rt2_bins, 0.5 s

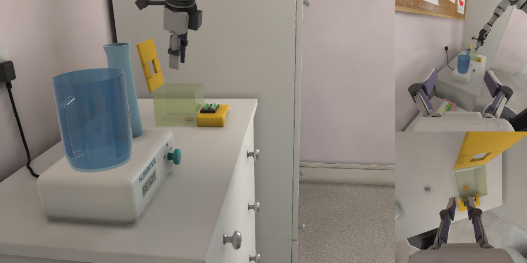R 588 -374 978, 21 -32 -93, -15 -95 29, 24. L 520 368 1175, 36 -93 -8, -93 -37 4, 96. Camera 318 572 1143, 23 -92 -33, -97 -22 -6

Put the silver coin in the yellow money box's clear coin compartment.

0 152 134 126 134 105 134 190 128 128 128 128 128 128 0
